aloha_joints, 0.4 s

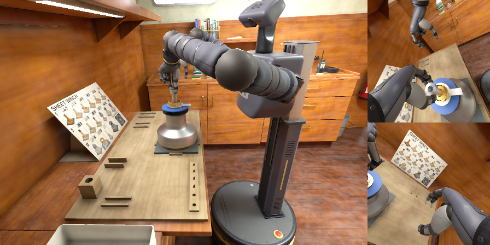R joints 130 51 -97 129 87 -89 84, 434 -166 295, 0 0 -100, 99 -11 0, 69, tips 15 5 124, 24 89 126, 6 89 125, -10 40 66, -21 39 59. L joints 113 41 -91 106 118 -63 -10, 459 50 286, 0 0 -100, -25 97 0, 28, tips 16 -24 125, 24 -66 126, 7 -66 125, -10 -43 56, -22 -42 51. Torso joints 641. Base. Camera 454 867 510, -4 -90 -43, -100 6 -4
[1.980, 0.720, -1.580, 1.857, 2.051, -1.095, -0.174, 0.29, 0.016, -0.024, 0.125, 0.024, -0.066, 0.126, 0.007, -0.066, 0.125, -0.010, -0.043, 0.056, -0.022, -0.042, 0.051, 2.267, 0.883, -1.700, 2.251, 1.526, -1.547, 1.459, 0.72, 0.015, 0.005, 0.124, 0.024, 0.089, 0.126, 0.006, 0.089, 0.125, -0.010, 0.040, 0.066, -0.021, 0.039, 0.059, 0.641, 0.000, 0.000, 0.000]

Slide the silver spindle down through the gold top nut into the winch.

[1.924, 0.740, -1.617, 1.917, 1.980, -1.027, -0.160, 0.13, 0.019, -0.056, 0.113, 0.021, -0.048, 0.120, 0.006, -0.052, 0.120, -0.011, -0.043, 0.056, -0.022, -0.042, 0.051, 2.268, 0.885, -1.699, 2.256, 1.526, -1.548, 1.462, 0.71, 0.015, 0.005, 0.124, 0.024, 0.089, 0.126, 0.006, 0.088, 0.125, -0.010, 0.040, 0.065, -0.021, 0.039, 0.059, 0.642, 0.000, 0.000, 0.000]
